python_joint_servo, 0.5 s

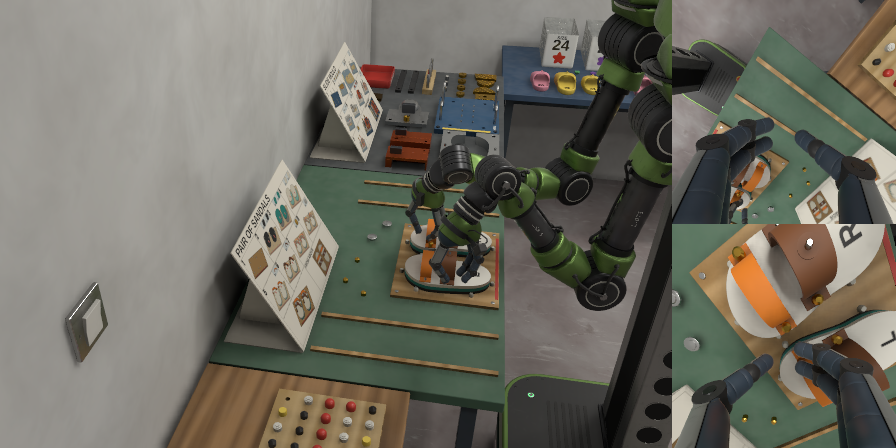R joints -29 10 104 -32 -89 -131, 521 -43 99, -1 0 -100, -89 45 1, 22, tips 0 -20 145, 12 19 146, -12 19 147. L joints 8 3 139 -15 -104 -166, 437 300 230, 0 0 -100, 86 51 0, 23, tips 0 20 145, 12 -19 147, -12 -19 146. Torso joints 638. Base. Camera 452 1485 1139, 16 -81 -56, -98 -20 0
right.servo_j([-0.507, 0.179, 1.816, -0.559, -1.561, -2.291])
right.gripper.move(0.022)
right.move_thumb(0.000, -0.020, 0.145)
right.move_index(0.012, 0.019, 0.146)
right.move_middle(-0.012, 0.019, 0.147)
left.servo_j([0.142, 0.050, 2.431, -0.257, -1.808, -2.900])
left.gripper.move(0.023)
left.move_thumb(0.000, 0.020, 0.145)
left.move_index(0.012, -0.019, 0.147)
left.move_middle(-0.012, -0.019, 0.146)
torso.move(0.638)
base.move(0.000, 0.000, 0.000)

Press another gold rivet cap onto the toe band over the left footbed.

right.servo_j([-0.424, 0.505, 1.218, -0.477, -1.211, -2.357])
right.gripper.move(0.023)
right.move_middle(-0.012, 0.019, 0.146)
left.servo_j([0.143, 0.049, 2.433, -0.256, -1.809, -2.901])
left.move_thumb(0.000, 0.021, 0.145)
